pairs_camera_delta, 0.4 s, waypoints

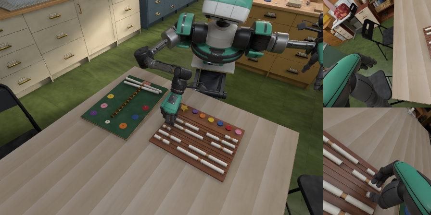R 54 59 893, 3 68 74, -52 64 -57, 17, tips 15 31 124, 24 63 126, 7 62 126, -10 41 66, -21 39 60. L 594 -116 763, -2 71 70, 8 -70 71, 96, tips 15 12 123, 21 -106 124, 4 -106 125, -13 -107 122, -28 -104 102. Base. Camera 760, 2 -71 -70

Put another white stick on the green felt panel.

R: position x=+86 y=+116 z=-82 rotation rx=-6.6 ry=-2.3 rz=+3.6 grip=+1 thumb thumb_x=+0 thumb_y=+0 thumb_z=+0 middle middle_x=+0 middle_y=+0 middle_z=+0 ring ring_x=+0 ring_y=+0 ring_z=+0 little little_x=+0 little_y=+0 little_z=+0 | L: position x=+0 y=+0 z=+0 rotation rx=+0.0 ry=+0.0 rz=+0.1
